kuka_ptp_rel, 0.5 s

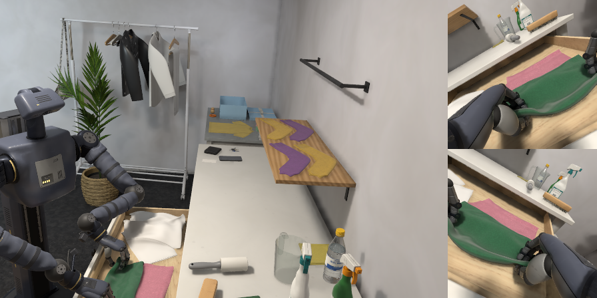R joints 93 42 -133 91 43 -4 67, 584 -166 26, 2 24 -97, 85 50 14, 9, tips 16 36 124, 21 59 125, 4 60 125, -13 59 122, -27 60 109. L joints 48 15 -84 105 3 -104 113, 485 1 26, 22 -10 -97, -85 -50 -14, 10, tips 15 -35 124, 21 -59 125, 4 -60 125, -12 -61 122, -28 -61 109. Torso joints 578. Base. Camera 1448 -910 1042, -45 82 -35, 86 50 6

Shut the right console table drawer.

R: PTP_REL {A1 1.91, A2 -1.67, A3 -2.90, A4 -0.70, A5 1.77, A6 1.35, A7 0.82}
R: GRIP(27.0)
R: SET_thumb({thumb_x 0.7, thumb_y -4.2, thumb_z -0.5})
R: SET_index({index_x -0.2, index_y 4.3, index_z -0.6})
R: SET_middle({middle_x 0.0, middle_y 4.7, middle_z -0.7})
R: SET_ring({ring_x 0.0, ring_y 5.3, ring_z 0.0})
R: SET_little({little_x -0.1, little_y 5.6, little_z 0.0})
L: PTP_REL {A1 -0.06, A2 0.50, A3 1.02, A4 0.09, A5 1.27, A6 0.86, A7 -0.37}
L: GRIP(27.3)
L: SET_thumb({thumb_x -0.2, thumb_y 3.2, thumb_z -0.3})
L: SET_index({index_x 0.1, index_y -3.8, index_z -0.1})
L: SET_middle({middle_x 0.0, middle_y -4.1, middle_z -0.1})
L: SET_ring({ring_x -0.1, ring_y -3.9, ring_z 0.1})
L: SET_little({little_x 0.1, little_y -6.6, little_z 0.0})
